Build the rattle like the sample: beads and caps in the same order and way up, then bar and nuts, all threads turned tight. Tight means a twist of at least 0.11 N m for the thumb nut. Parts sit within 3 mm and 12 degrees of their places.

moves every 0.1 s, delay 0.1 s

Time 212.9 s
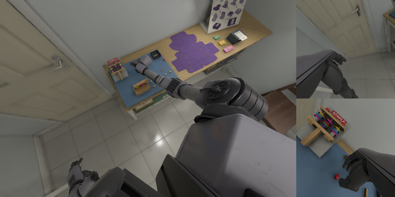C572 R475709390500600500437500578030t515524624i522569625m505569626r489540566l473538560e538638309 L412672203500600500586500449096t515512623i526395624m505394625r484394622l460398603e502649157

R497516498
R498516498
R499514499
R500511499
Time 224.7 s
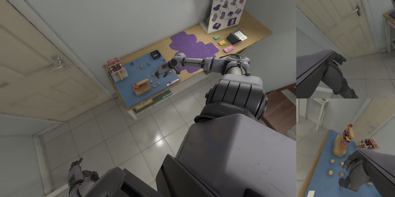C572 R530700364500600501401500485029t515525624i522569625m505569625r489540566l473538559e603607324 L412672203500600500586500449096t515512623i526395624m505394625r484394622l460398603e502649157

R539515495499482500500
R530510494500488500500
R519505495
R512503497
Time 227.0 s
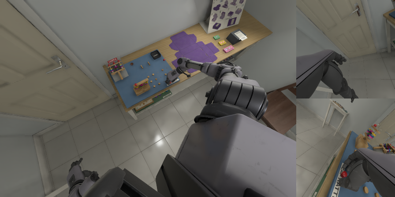C572 R551718360500600500409500459029t515525624i522569625m505569625r489540566l473538559e599616319 L412672203500600500586500449096t515512623i526395624m505394625r484394622l460398603e502649157

Rt500509500i499494500m500495500
Rt500503500m500495500
Rt500503500i500496500m500495500
Rt500503500
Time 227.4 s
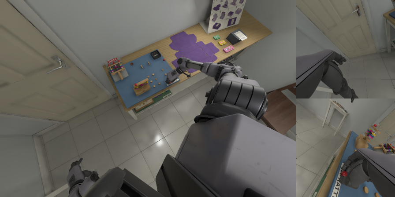C572 R551718360500600500409500460016t515531624i522562625m505562625r489540566l473538559e599616319 L412672203500600500586500449096t515512623i526395624m505394625r484394622l460398603e502649157

Rt500503500
Rt500504499m500497499
Rt501513495i500494497m500492496r500500498l500500498
Rt502519493i499491497m500489495r500500497
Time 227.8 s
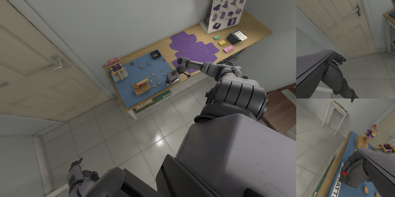C572 R551718360500600500409500460012t515533624i522560625m505560626r489540566l473538559e599616320 L412672203500600500586500449096t515512623i526395624m505394625r484394622l460398603e502649157

R500499500t501516494i499493497m500490495l500500497
R500496500t501512496i500494498m500491496r500500497
R499492500t500511497i500495499m500492497r500500497l500500498
R498487500l500500498
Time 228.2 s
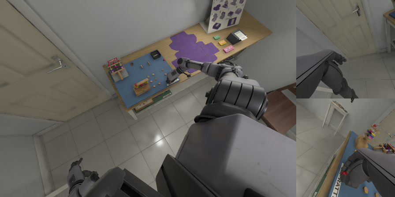C572 R551716360500600500409500460010t516534623i521558624m505560625r489540562l473538556e600614320 L412672203500600500586500449096t515512623i526395624m505394625r484394622l460398603e502649157

R491481498r500500497l500500498
R479474496499502500500t500510497i500496499m500493497l500501498
R469468493499505500500t500509497i500497499m500494497r500501497l500501498
R464466492500510500500t500507498i500498499m500494498l500501498
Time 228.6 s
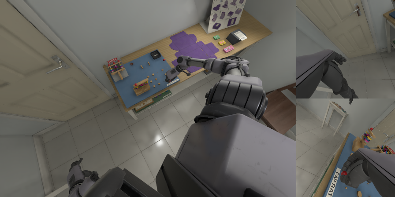C572 R546709360500600500408500461010t515534624i521558625m505560625r489540559l473538554e603607323 L412672203500600500586500449096t515512623i526395624m505394625r484394622l460398603e502649157

R461466491500512500500r500501498l500501498
R459466490500513500500t500506498m500495498r500501499
R458467489500513501500i500499500r500501499l500501499
R457467489499514501500t500507498i500498500r500501499
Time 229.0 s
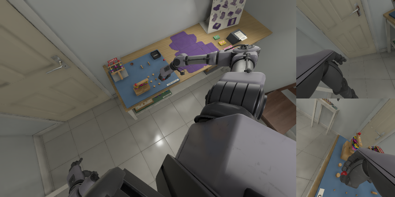C572 R530694356501600500403501476011t515533624i521559625m505560626r488542557l472540552e606595329 L412672203500600500586500449096t515512623i526395624m505394625r484394622l460398603e502649157

R456469489499514501500t501509497i500497499m500494497
R454469489500514501500t501511497i500496499m500493497
R455472490500514500500
R454474490500514500500t500509497i500497499m500494497
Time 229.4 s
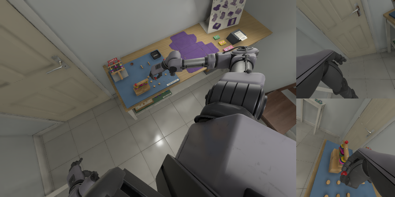C572 R509678350500600500400500498010t515534624i521558625m505559625r488543556l472540551e603606324 L413672203500600500586500449096t515512623i526395624m505394625r484394622l460398603e502649157

R454481490501513501500t500507498i500498499m500495498
R456489490501512501500t500506498
R464499491500509500500t500507498
R479508495500504499500
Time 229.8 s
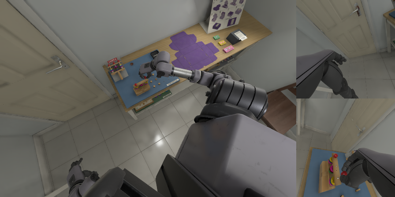C572 R489671346499600500401499517011t515533624i521558625m505559625r488543556l472540551e584634307 L412672202500600500586500449096t515512623i526395624m505394625r484394622l460398603e502649157

R492512499
R498510500t500508498
R500506499
hold
